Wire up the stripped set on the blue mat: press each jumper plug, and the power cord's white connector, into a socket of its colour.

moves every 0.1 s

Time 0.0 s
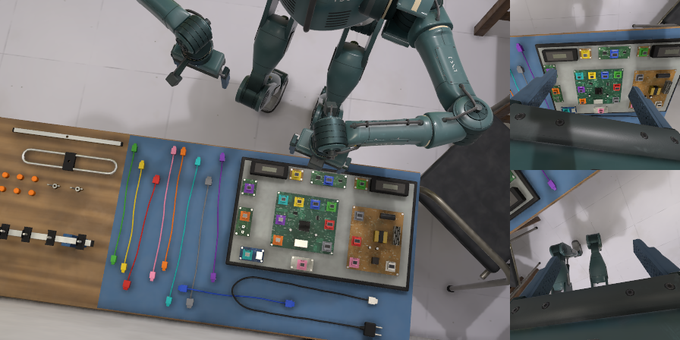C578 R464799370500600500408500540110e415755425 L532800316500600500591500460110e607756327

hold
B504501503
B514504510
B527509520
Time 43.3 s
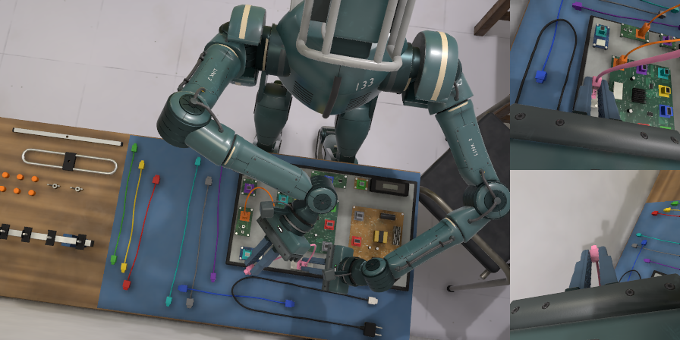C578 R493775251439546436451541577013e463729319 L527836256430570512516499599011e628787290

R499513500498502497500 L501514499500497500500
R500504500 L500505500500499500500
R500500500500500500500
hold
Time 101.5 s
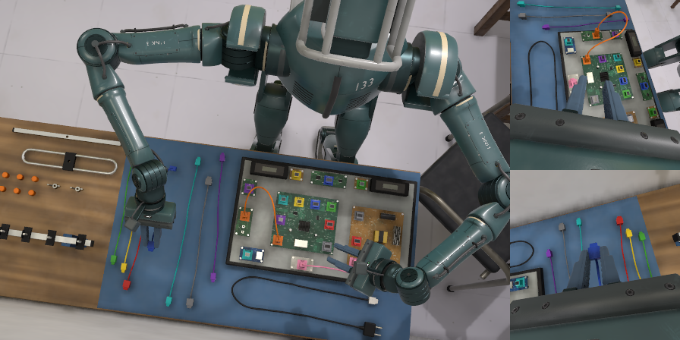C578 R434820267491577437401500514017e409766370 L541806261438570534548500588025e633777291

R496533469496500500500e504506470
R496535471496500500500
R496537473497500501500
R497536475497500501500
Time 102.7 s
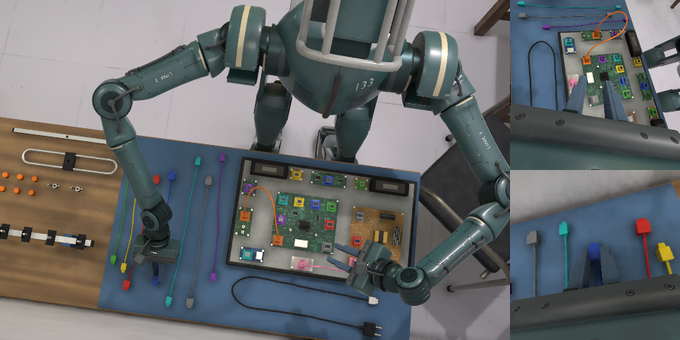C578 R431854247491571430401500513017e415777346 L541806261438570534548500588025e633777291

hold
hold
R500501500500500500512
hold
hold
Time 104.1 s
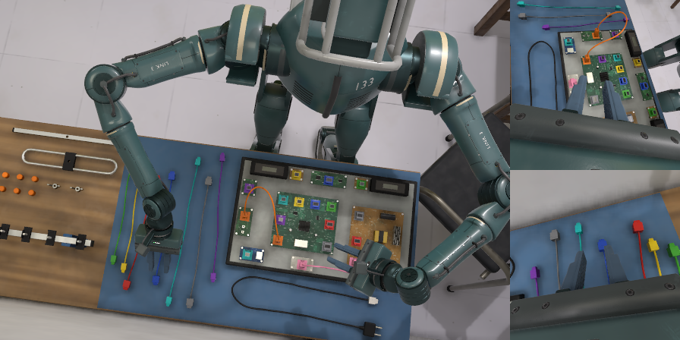C578 R436840252491573433401501513029e413771352 L541806261438570534548500588025e633777291

R533475472507499499500
R534483464510499499500
R532494464512499499500
R528506467512499498500
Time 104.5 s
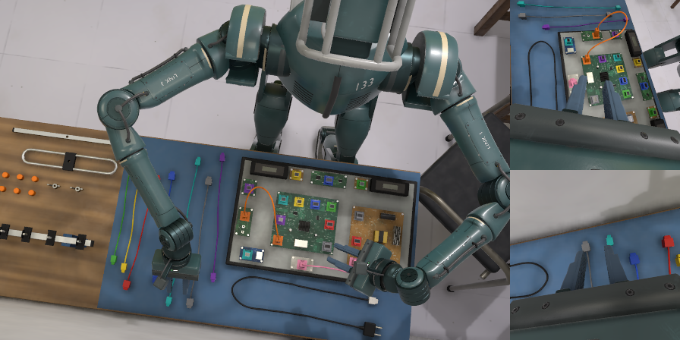C578 R449834238493583444401500512029e422765335 L541806261438570534548500588025e633777291

R520517475509499498500
R512522485506499499500
R505519494
hold
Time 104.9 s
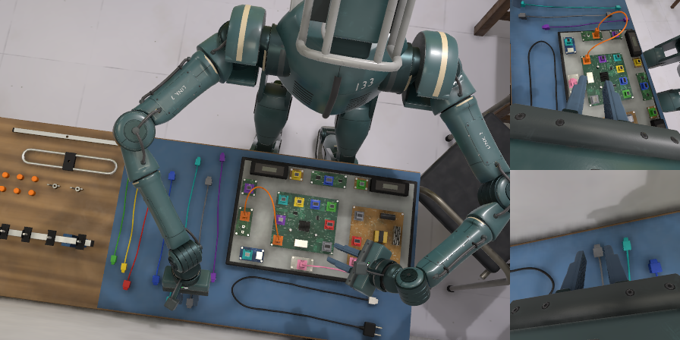C578 R454842232495587450401500511029e430768324 L541806261438570534548500588025e633777291

hold
hold
hold
R499508500500501500500e503499497
R499516500e504505495
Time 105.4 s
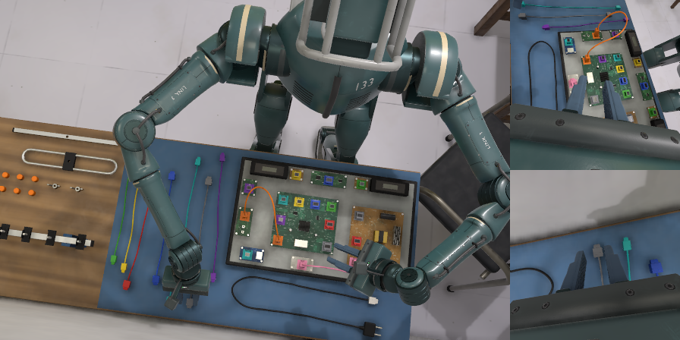C578 R453843232495586450401500511029e430768324 L541806261438570534548500588025e633777291

R499520500501501500500e504508495 Le501496500
R499520500
R500517500
R500515500
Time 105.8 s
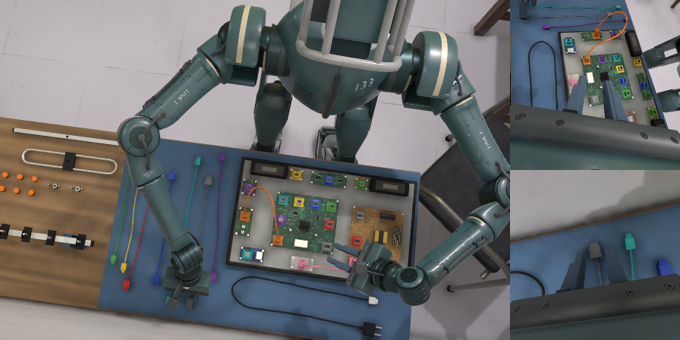C578 R453851232494587451401500512029e432772322 L541806261438570534548500588025e633776291

R500511500
R500509500
R500504500
hold
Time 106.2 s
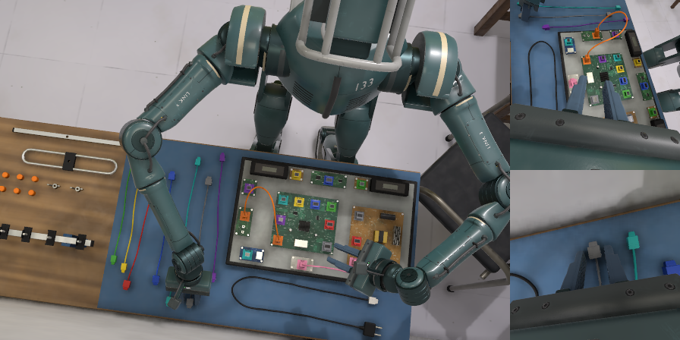C578 R453855232494587451401500512029e433774321 L541806261438570534548500588025e633776291

hold
R500500500500500500471
hold
hold
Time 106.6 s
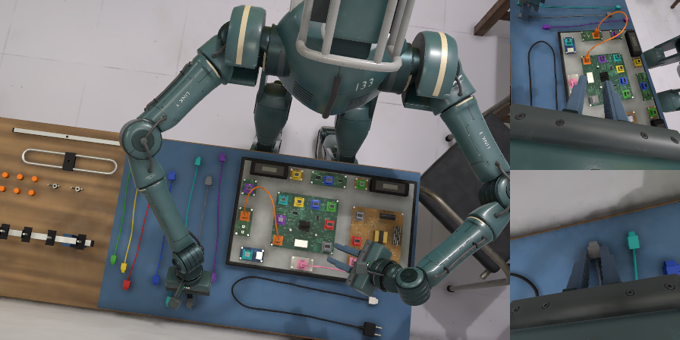C578 R453855232494587451401500512017e433774321 L541806261438570534548500588025e633776291

hold
hold
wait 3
R500489501 L500500500500500500508
R500476502
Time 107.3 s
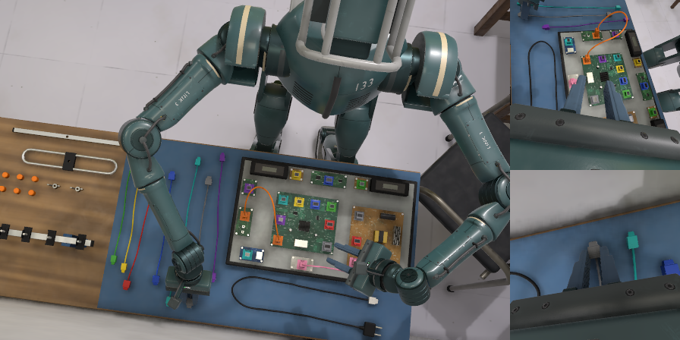C578 R453852232494587451401500512017e432773322 L541806261438570534548500588033e633776291

R500462506500501501500
R501456512502501501500
R502453518504502501500
R502452523506504501500
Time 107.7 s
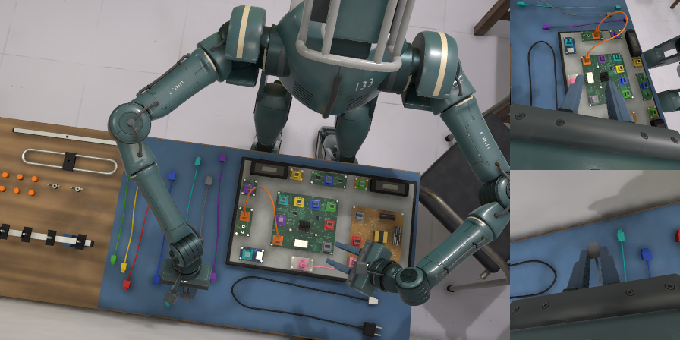C578 R454836237492588453401499513017e428764327 L541806261438570534548500588033e633776291

R502452526507506500500e494473514
R503452529509508499500e496473514
R503454531510510497500e497476513
R503455532511511496500e499477512
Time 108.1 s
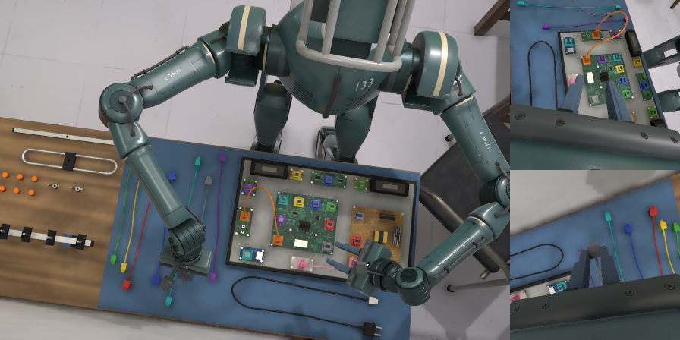C578 R455814250489593466403498526017e426754333 L542806261438570534548500588033e633776291

R503455533512511496500e500479511
R504455534512511496500
R504456535511512495500
R503457537509513495500
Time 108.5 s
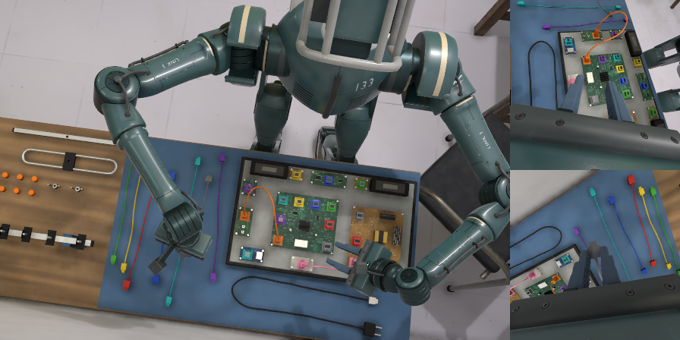C578 R456796264491598482409499541017e426746338 L541806261438570534548500588033e633776291

R503459538507514496500
R505460540504514497500
R507463540502514499500e496485522
R509464541499514501500e497484523
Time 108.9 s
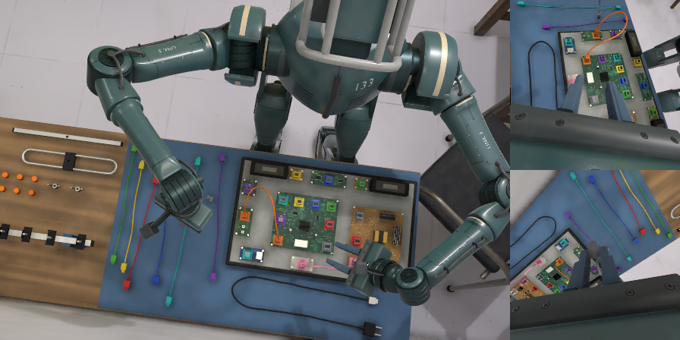C578 R458781278491599488417499555017e423741347 L541806261438570534548500588033e633776291

R514467539497514504500e500484520
R521469537495514505500e505482515 L500499501
R532473530494514507500 L499492503499503500500
R541478523494513508500 L498486507499507500500
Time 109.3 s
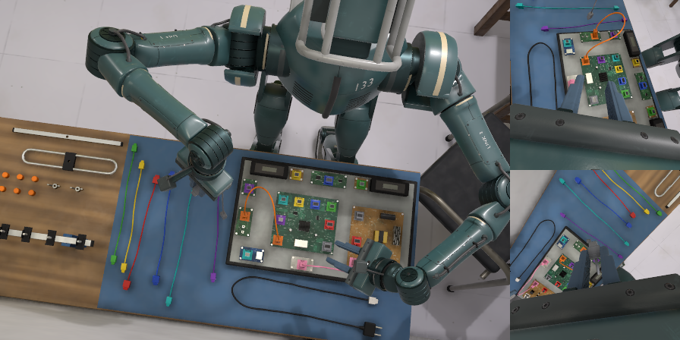C578 R468768294479596483431498573017e425733353 L541804262439570536551500586033e633776291

R548484514494512509500 L495486513499511500500
R550488506494512509500e542464483 L494490519500514499500
R552491500494512508500e549465481 L494498524500516500500
R553493496494511507500e554469480 L495505525501518500500
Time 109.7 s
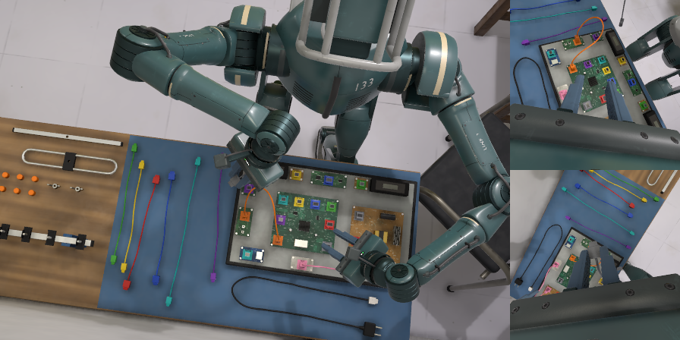C578 R489763297464591480445497584017e442718347 L539801271447571547567501574033e629774289

R554494494495510506500e556476479 L496511523501518500500
R552495492496510505500e557481481 L497514520500518499500
R549494492497508503500 L497518518500518499500
R544492493497507502500 L497520517500517500500
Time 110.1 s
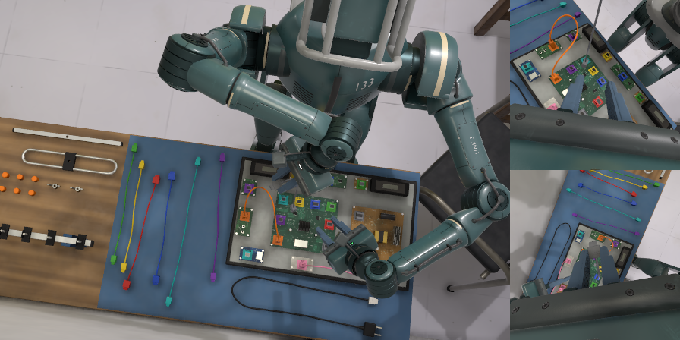C578 R510760294455587481457498590017e465710338 L538808279462571559584500554033e623777287

R534488494498505501500 L497520516500515500500
R524485495499504500500 L497518515500513500500
R513484498 L495518514500510500500
R504487500499501499500 L495516513500507500500
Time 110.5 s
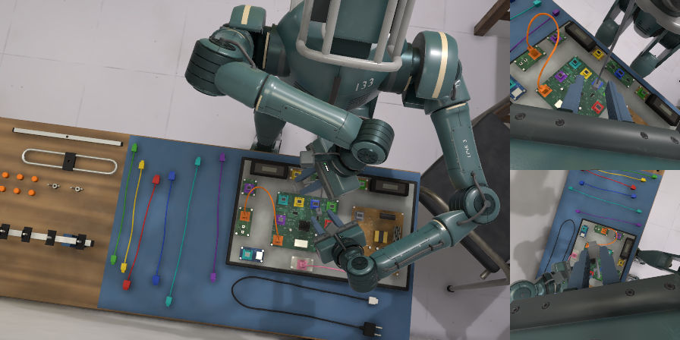C578 R519754292454587482462499592017e478709336 L536816285472571565592500539033e618781286

R500492500 L497509509
hold
L500500500
R500500500
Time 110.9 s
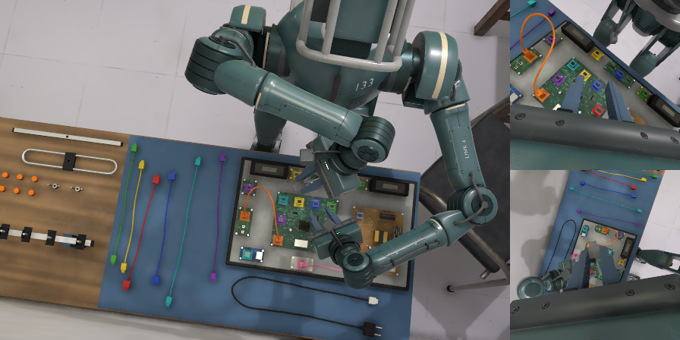C578 R519752292455587481462500592017e478708337 L536817287473571565593500537033e617782286

hold
hold
hold
hold
